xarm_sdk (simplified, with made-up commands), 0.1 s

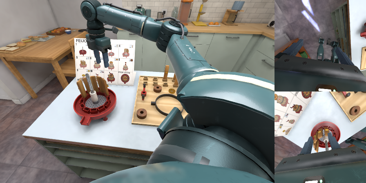R 545 -349 248, 3 0 -100, -100 -1 -3, 50. L 413 225 341, 0 0 -100, 0 -100 0, 110. Base. Head -50 41. Camera 84 -64 512, 49 -58 -66, -76 -65 0
right.set_servo_cartesian([544.5, -349.4, 247.7, -178.3, 0.2, -89.5])
right.set_gripper_position(388)
left.set_servo_cartesian([412.6, 225.2, 341.4, 180.0, 0.0, 0.0])
left.set_gripper_position(850)
base.move(0.0, 0.0, 0.0)
head.move(-49.8, 41.1)

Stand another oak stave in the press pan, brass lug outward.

right.set_servo_cartesian([519.4, -403.3, 236.7, -178.3, 0.2, -97.5])
left.set_servo_cartesian([412.8, 225.4, 341.5, 180.0, 0.0, 0.0])
base.move(-0.2, -0.1, 0.0)
head.move(-49.7, 41.1)
